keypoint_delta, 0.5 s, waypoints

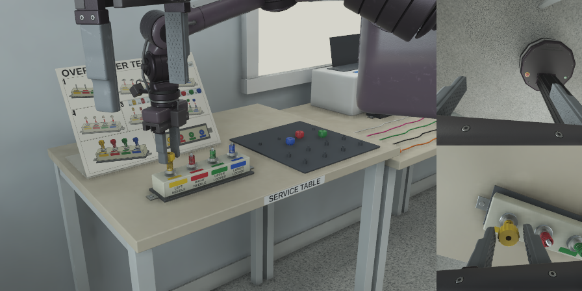R -124 364 941, 0 100 0, 52 0 86, 36. L -72 87 421, 0 100 0, 44 0 90, 110. Base. Camera 1308, -1 34 94, 100 3 0

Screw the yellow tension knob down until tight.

R499501500558499501441499499 L500500500499500500499500500 B500500500
